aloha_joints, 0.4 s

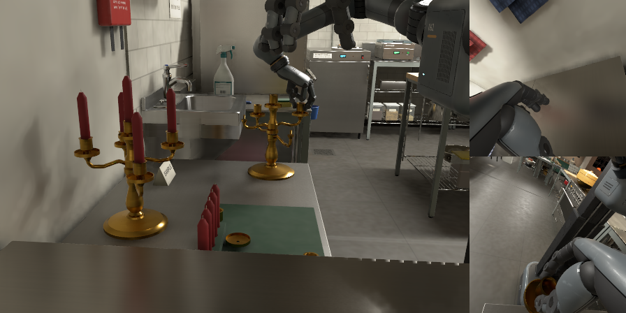R joints 85 87 -96 107 126 -100 -122, 406 -371 1028, -8 -16 -98, -92 39 2, 20, tips 16 28 123, 25 64 124, 6 65 124, -14 42 57. L joints -6 85 36 121 68 -99 54, 461 489 1261, 0 0 -100, -82 -58 0, 96, tips 17 13 122, 29 -106 123, 6 -107 125, -18 -107 121. Torso joints 726. Base. Camera 510 1035 1280, 8 -95 -30, -100 -8 1
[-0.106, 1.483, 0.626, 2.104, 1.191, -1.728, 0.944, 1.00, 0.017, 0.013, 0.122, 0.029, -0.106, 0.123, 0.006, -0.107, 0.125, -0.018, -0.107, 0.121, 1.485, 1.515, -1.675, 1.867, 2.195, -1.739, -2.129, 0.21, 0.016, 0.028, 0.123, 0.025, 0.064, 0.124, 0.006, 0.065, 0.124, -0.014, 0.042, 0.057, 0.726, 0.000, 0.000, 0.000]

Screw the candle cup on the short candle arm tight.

[-0.106, 1.484, 0.625, 2.103, 1.191, -1.727, 0.944, 1.00, 0.017, 0.013, 0.122, 0.029, -0.106, 0.123, 0.006, -0.107, 0.125, -0.018, -0.107, 0.121, 1.421, 1.694, -1.654, 1.803, 2.455, -1.447, -1.652, 0.06, 0.018, 0.042, 0.119, 0.024, 0.057, 0.122, 0.006, 0.057, 0.122, -0.013, 0.042, 0.057, 0.726, 0.000, 0.000, 0.000]
